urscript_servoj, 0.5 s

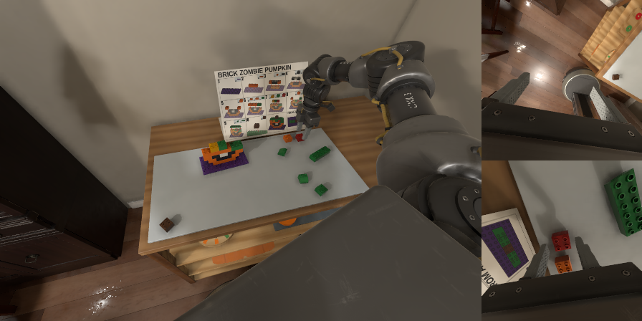R joints 97 55 -126 62 -64 18 25, 531 -599 49, 0 0 -100, -97 26 0, 48. L joints 146 39 -138 95 -81 40 131, 494 405 375, 0 0 -100, 0 -100 0, 110. Torso joints 682. Base. Head -30 50. Camera 116 -38 614, 56 -32 -77, -50 -87 0
servoj([1.6907, 0.9514, -2.2048, 1.0764, -1.1159, 0.3108, 0.4393]) # right
rq_move(144) # right
servoj([2.5565, 0.6827, -2.4082, 1.6616, -1.4188, 0.6932, 2.2860]) # left
rq_move(0) # left
set_torso([0.682])
set_base([0.000, 0.000, 0.0000])
set_head([-0.5239, 0.8726])

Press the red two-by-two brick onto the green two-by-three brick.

servoj([1.6283, 0.9366, -2.1943, 1.0463, -1.0702, 0.3103, 0.4427]) # right
set_base([0.000, 0.000, -0.0002])
